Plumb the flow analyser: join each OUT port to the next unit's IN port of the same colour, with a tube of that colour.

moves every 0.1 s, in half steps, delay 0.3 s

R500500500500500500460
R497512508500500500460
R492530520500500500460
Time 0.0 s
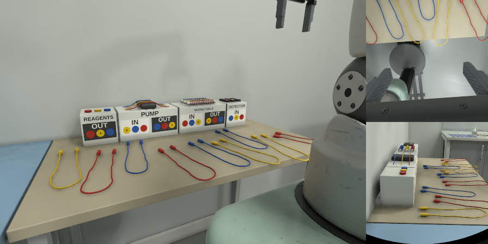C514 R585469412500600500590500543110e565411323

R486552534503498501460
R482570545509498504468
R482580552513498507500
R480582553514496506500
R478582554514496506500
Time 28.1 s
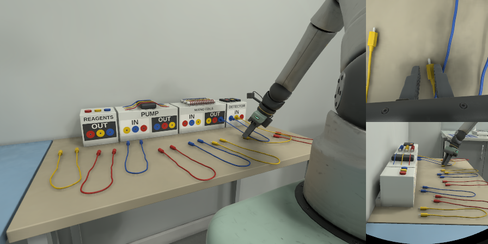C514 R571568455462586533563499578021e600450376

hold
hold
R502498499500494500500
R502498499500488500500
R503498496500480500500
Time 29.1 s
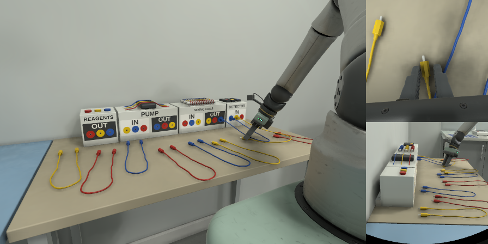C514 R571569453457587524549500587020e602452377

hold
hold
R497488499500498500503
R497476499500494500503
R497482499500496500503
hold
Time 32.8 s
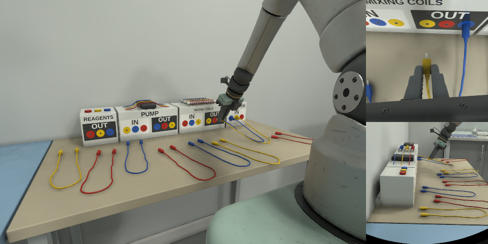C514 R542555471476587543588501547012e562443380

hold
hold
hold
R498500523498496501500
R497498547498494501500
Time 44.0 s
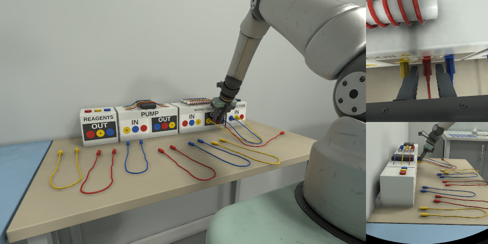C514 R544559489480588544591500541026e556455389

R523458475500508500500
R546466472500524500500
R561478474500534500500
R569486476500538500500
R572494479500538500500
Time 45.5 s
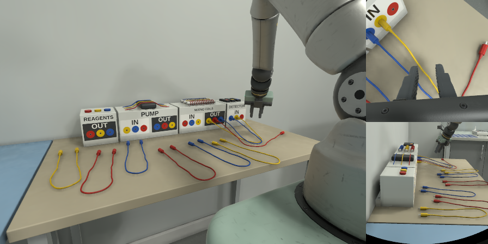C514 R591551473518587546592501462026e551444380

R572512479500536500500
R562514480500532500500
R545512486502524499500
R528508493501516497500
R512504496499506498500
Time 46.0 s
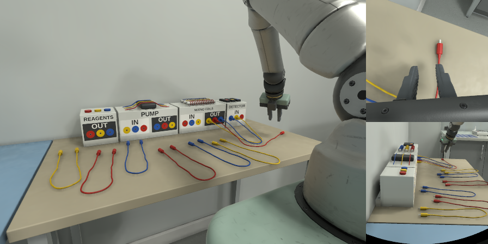C514 R611553467533587537574501433026e547451385

hold
hold
R507524510500500500500
R514550520
R523564524500502500500
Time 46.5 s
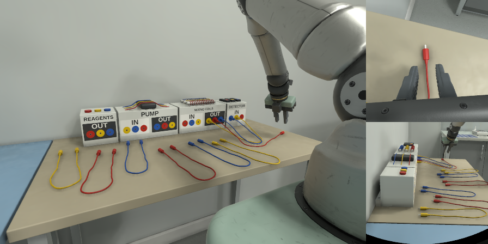C514 R614554466536587535569500428026e546453386

R523560524
R518544518
R510524511e507526514
R503510505500500500500
hold
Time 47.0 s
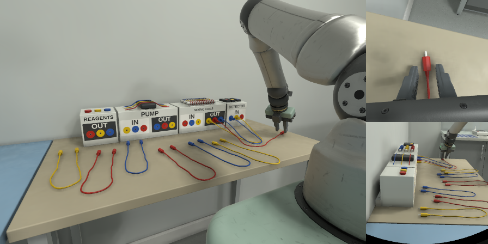C514 R619568471536587534569500427026e551464393

hold
hold
R500500500500500500474
hold
hold
hold
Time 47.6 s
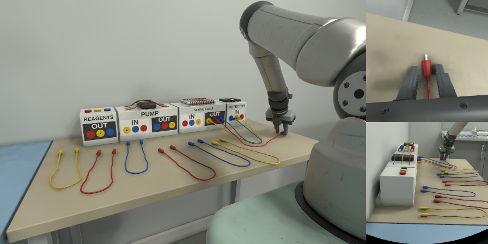C514 R620570472536587534569500427026e552467395

R500496500
R498480501500494500500
R496464502500486500500
R494454505500476500500
R489452510500468500500
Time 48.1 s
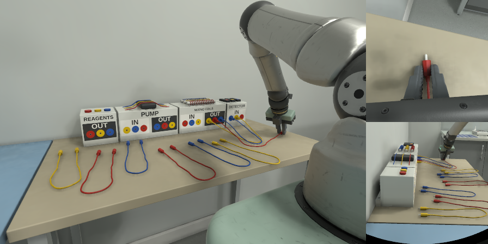C514 R620568473536587535570500429012e552466394

R482452514501464502500
R474456515499462503500
R468464521498462501500
R464472525500464500500
R460480527500464500500
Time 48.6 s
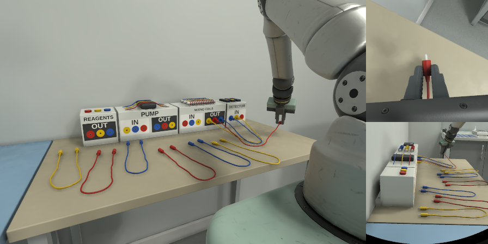C514 R616556475523587544588500453012e563452387

R458486528500464500500
R457494531501464502500
R457498531501464502500
R456502529500464500500
R456504529500464500500
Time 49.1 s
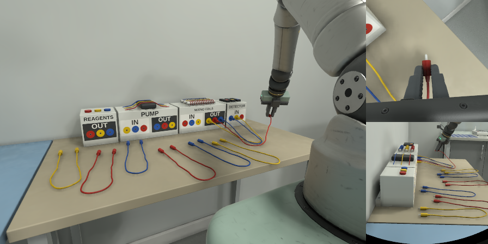C514 R605551483507587549599500486012e571449385

R456510529500462500500
R459514530501462502500
R461522529501464502500
R468526525500466500500
R475530517500476500500
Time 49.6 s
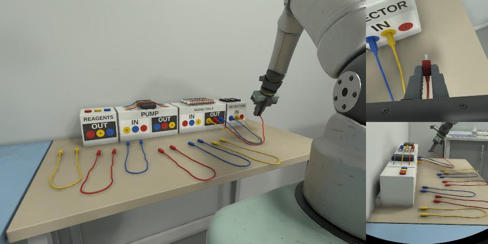C514 R592553491489587548598500522012e578455388

R486528512500486500500
R494516505
hold
hold
hold
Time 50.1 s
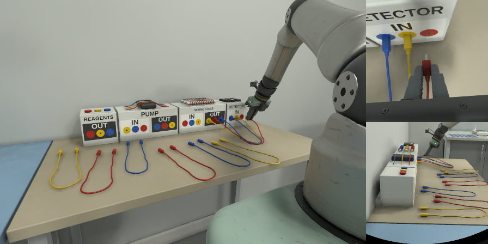C514 R587559496480587545591500541012e582464392

R499500525503498501500
R497500547503496501500
R493504539
R490500525
R492498520
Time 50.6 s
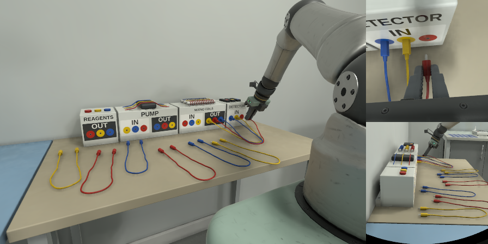C514 R587559501479587545591500542012e582469394

R491500518503500501500
R489498517
R486496521505500502500
R482496523
R481494528
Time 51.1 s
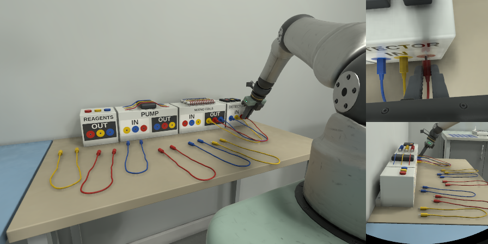C514 R585559505478586546591500542012e580474396

R478494531508500503500
R479494529
R479492529509500504500
R480492526
R487496518508500503500
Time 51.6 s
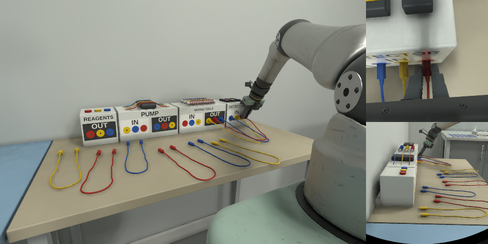C514 R584559507479587545591500542012e579478398

R493498508505498502500
R497498504503498501500
R499500498
R499500498
hold
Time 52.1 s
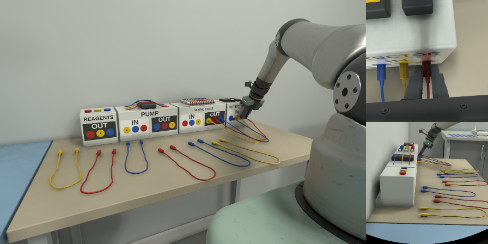C514 R584559507479587545591500542012e579477397

hold
R499500498498500501514
hold
R501500497500498500500
hold
R502488495
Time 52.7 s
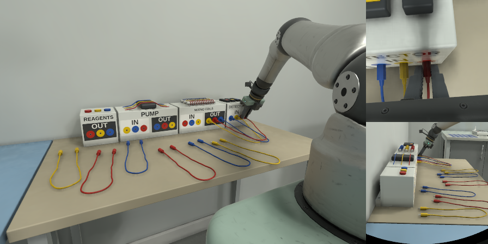C514 R584560507479587545591500542026e579476397

R505468484e495464489
R501458462500498500500
R484462434500492500500
R468472415500488500500
R455486408500488500500
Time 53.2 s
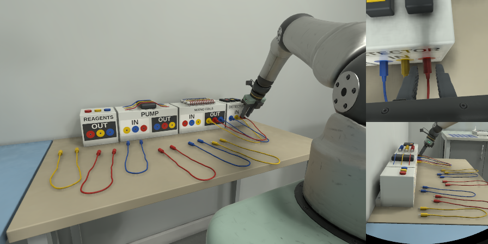C514 R585555504479586546590500543026e579468394

R449496409497488499500
R447500410497488499500
R447502410498488501500
R449502409498488501500
R447504410498488501500
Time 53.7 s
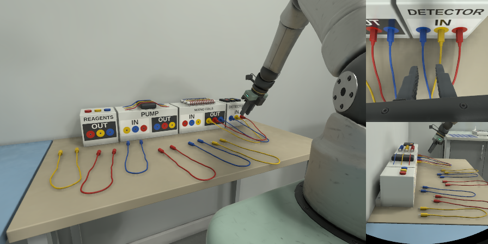C514 R574550480474586543585500552026e579445380

R447506410498488501500
R450508411498488501500
R450512411500488500500
R458514423500488500500
R470514441498490501500
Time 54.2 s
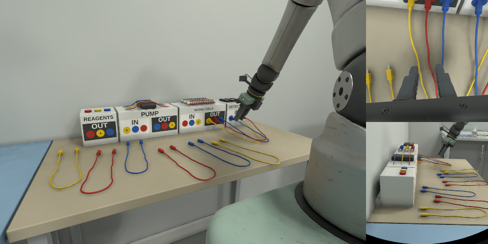C514 R560551455469587540579500561026e582434368

R483512466
R494504488
hold
R500500500
hold
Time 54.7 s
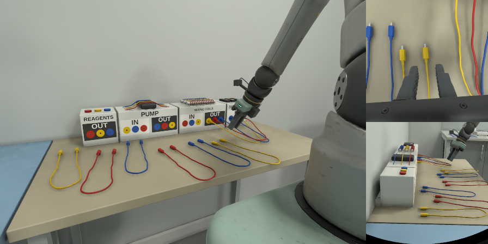C514 R551554439466587537574500567026e586432364

R495514507
R485536519
R477556525
R474564529502500499500
R479556524
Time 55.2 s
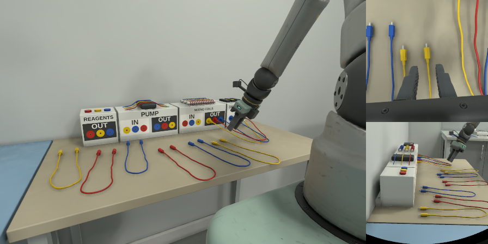C514 R549558440466587537574501567026e587435367

R486536516
R493516508
R497506504
R500502500
hold
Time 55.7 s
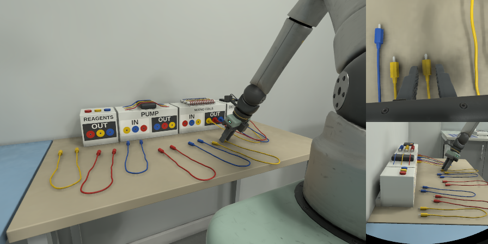C514 R545570446466587537574500567026e588445377

hold
R500500500500500500474
hold
hold
hold
R498486501500502500500
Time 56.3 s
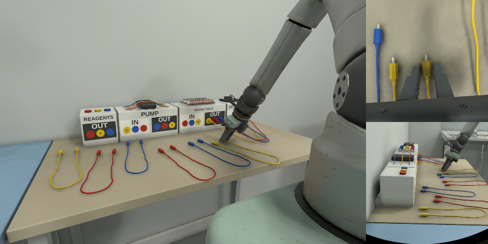C514 R545570446466587537574500567012e588445378

R496460502500506500500
R489436510499510498500
R481420523499516498500
R463426541500522500500
R447452559500524500500e384486496
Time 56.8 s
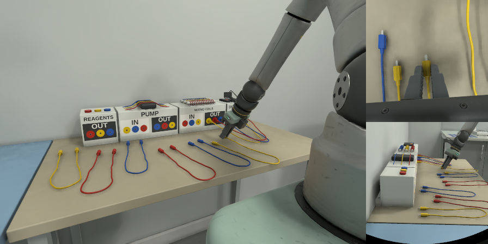C514 R544564446468587538576500565012e586442376

R437486570500522500500e386514518
R434516572500522500500
R449536558502518499500
R470542533502510499500
R489532514502506499500
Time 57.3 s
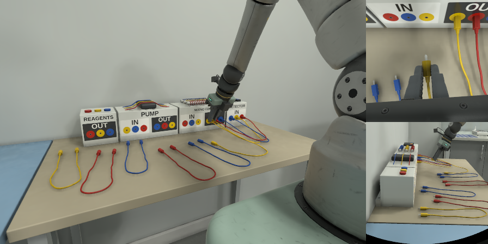C514 R529553463477587544589500546012e552437374

R496516505
hold
hold
hold
hold
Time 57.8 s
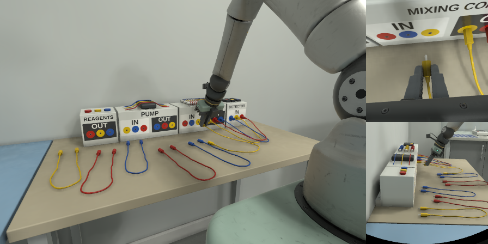C514 R525559468480587546591499541012e546443379

hold
hold
R499502525499500503500
R498502548
R495502543
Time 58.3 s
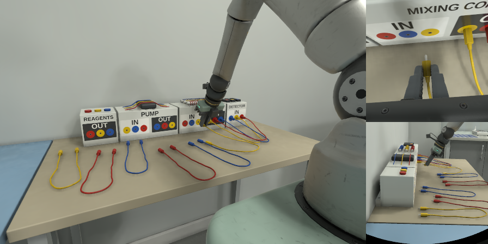C514 R525559468480587546591499541012e546443379

R491498527
R492498520503500501500
R491500518
R493498517503500501500
R489496523
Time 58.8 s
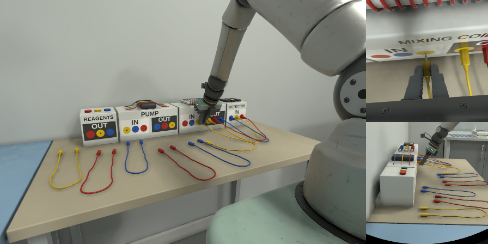C514 R523560477479586546591500541012e543449383

R489496526505502502500
R484496531508502503500
R484494535
R483494538511500503500
R484492535
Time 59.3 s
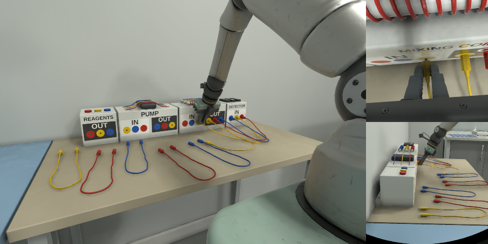C514 R523560478479587545591501541012e541451383

R487492527
R491494518507500501500
R497496508504500500500
R501498502503500501500
R503500496
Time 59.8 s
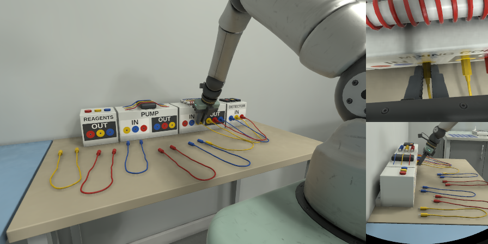C514 R522560480479587545591501541012e541451384

hold
hold
R500500500
hold
hold
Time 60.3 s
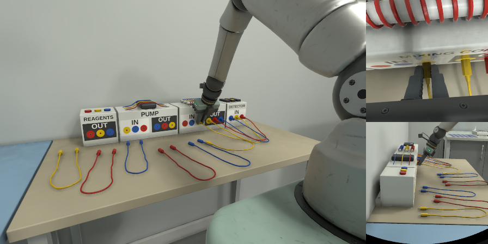C514 R522560480479586546591500541012e542451384

hold
R500500500500500500514
hold
R502498499
R506484490
R511468477
